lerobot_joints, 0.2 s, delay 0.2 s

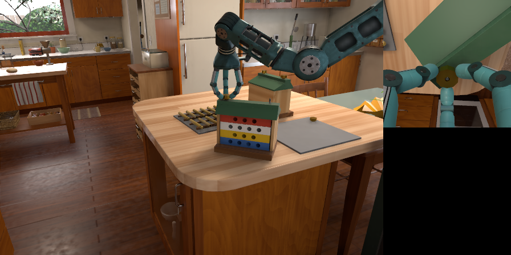R joints 44 45 76 -39 -103 -123, 414 -413 1124, -1 0 -100, 44 90 0, 27, tips 0 -22 152, 19 11 152, -19 11 152. Torso joints 834. Base. Camera 886 432 1377, -34 -87 -37, -92 38 -3
{"j1.pos": 43.7, "j2.pos": 44.5, "j3.pos": 76.4, "j4.pos": -39.1, "j5.pos": -103.2, "j6.pos": -123.4, "grip.pos": 18, "thumb_x.pos": 0.0, "thumb_y.pos": -22.3, "thumb_z.pos": 152.1, "index_x.pos": 18.7, "index_y.pos": 10.8, "index_z.pos": 151.9, "middle_x.pos": -18.7, "middle_y.pos": 10.8, "middle_z.pos": 151.6, "t1.pos": 834.5, "forward.pos": 0.0, "left.pos": 0.0, "turn_left.pos": 0.0}

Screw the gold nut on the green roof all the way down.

{"j1.pos": 48.6, "j2.pos": 37.9, "j3.pos": 90.2, "j4.pos": -11.8, "j5.pos": -89.6, "j6.pos": -166.3, "grip.pos": 20, "thumb_x.pos": 0.0, "thumb_y.pos": -23.0, "thumb_z.pos": 151.1, "index_x.pos": 19.2, "index_y.pos": 11.5, "index_z.pos": 151.0, "middle_x.pos": -20.3, "middle_y.pos": 11.6, "middle_z.pos": 150.8, "t1.pos": 834.4, "forward.pos": -0.2, "left.pos": 0.0, "turn_left.pos": 0.0}
